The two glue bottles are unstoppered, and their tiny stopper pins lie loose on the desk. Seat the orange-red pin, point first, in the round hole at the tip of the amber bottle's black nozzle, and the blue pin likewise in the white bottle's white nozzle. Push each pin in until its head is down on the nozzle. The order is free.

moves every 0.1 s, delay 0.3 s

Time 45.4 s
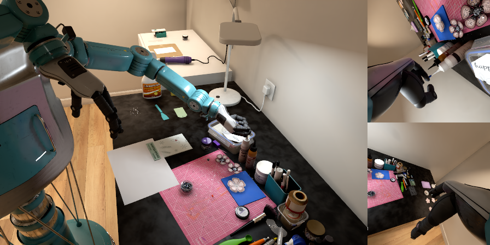C537 R455578356500600500586500450096t515488623i521606624m504606625e400535303 L564648440596524514488492599004t518467606i518439608m506457574e457600482

L500496500
L500496500
hold
L500499500
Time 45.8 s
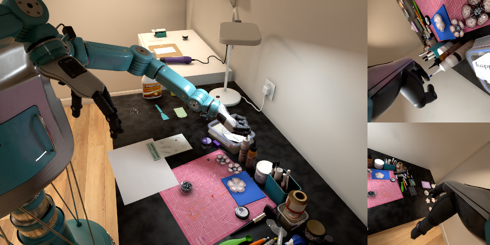C537 R455578356500600500586500450096t515488623i521606624m504606625e400535303 L564647440596524514488491599004t518467606i518439608m506457574e457599482

hold
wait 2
L497497499499498501500t500501500i500499500
L493493499498497501500e492504507
L490492498497497502500e491501509
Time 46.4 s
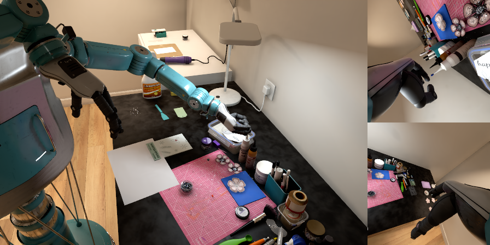C537 R455578356500600500586500450096t515488623i521606624m504606625e400535303 L564646440596524514488491599004t518467606i518439608m506457574e456599483

L488490495496497501500e495490510
L483493494495496503500
L480495497495493504500
L479497496493491505500
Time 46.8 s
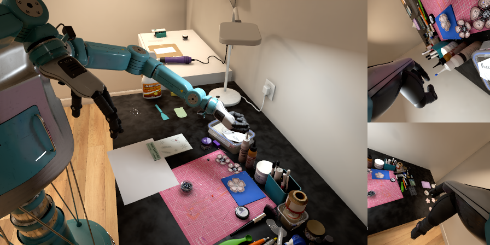C537 R455578356500600500586500450096t515488623i521606624m504606625e400535303 L561643440595526516484495599005t518468606i518438608m506457574e454600485

L480500491491489505500
L482503487489488506500
L485507485489487507500
L488508484489487508500
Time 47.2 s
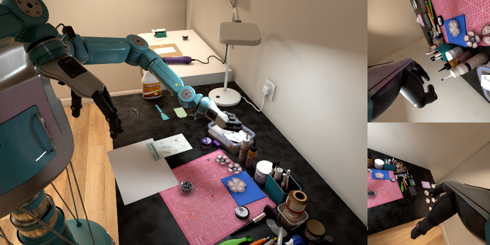C537 R455578356500600500586500450096t515488623i521606624m504606625e400535303 L553641438592533523474502597005t518468606i518438608m506457574e453592489

L490510483488487508500
L491510483488487507500
L492510482488487507500
L493510482489487507500
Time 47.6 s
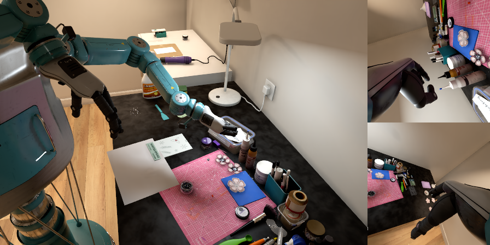C537 R455578356500600500586500450096t515488623i521606624m504606625e400535303 L546645432582546533456513589005t518468606i518438608m506457574e454593488

L493510483489486507500
L492510483489486507500
L492510483488487507500
L492510483488487507500
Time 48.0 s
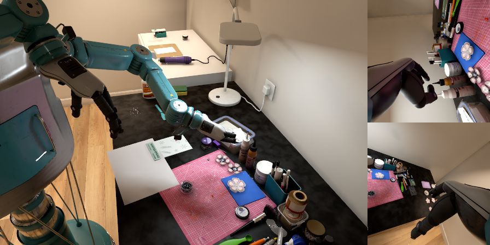C537 R455578356500600500586500450096t515488623i521606624m504606625e400535303 L542650425569560539438522576005t518468606i518438608m506457574e457599483

L493511484489487507500
L493510484489487507500
L493510484488487507500
L493510484488486506500
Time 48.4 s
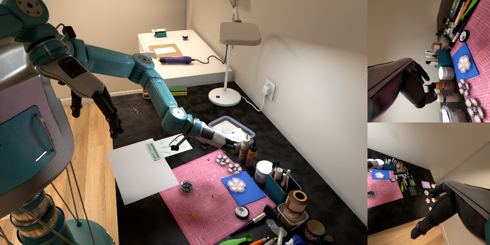C537 R455578356500600500586500450096t515488623i521606624m504606625e400535303 L538655418554574540423526558005t518468606i518438608m506457574e459605476

L492511484489486506500
L492511484489487507500
L492511485489487507500
L493511485488487507500
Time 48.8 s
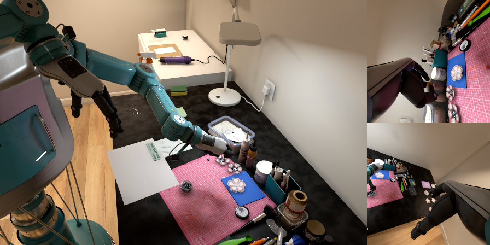C537 R455578356500600500586500450096t515488623i521606624m504606625e400535303 L535659411539585536411526537005t518468606i518438608m506457574e460611468

L493511485488487507500
L493512485488487507500
L492514486489487507500
L493517487489487507500
